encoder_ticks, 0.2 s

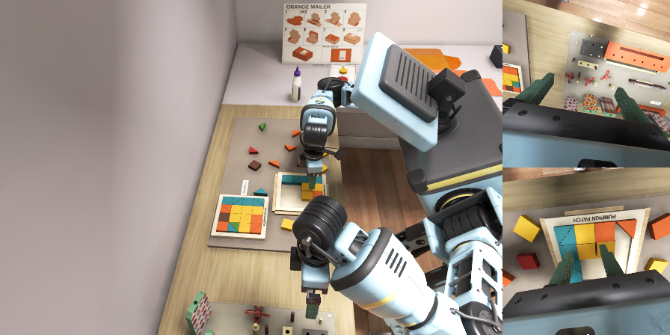R joints 109 31 -79 116 83 -98 76, 431 -98 868, 0 1 -100, -14 99 1, 47. L joints 160 66 -100 93 108 -116 30, 451 435 1124, 0 0 -100, 0 100 0, 110. Torso joints 359. Base. Camera 502 810 1831, 11 -70 -70, -99 -11 -4
3283,2403,1149,3372,2990,932,2909,47,3873,2801,913,3105,3280,730,2385,110,359,0,0,2048

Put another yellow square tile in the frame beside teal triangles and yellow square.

3278,2504,1167,3443,3008,930,2790,47,3873,2801,913,3105,3280,730,2384,110,359,0,0,2048
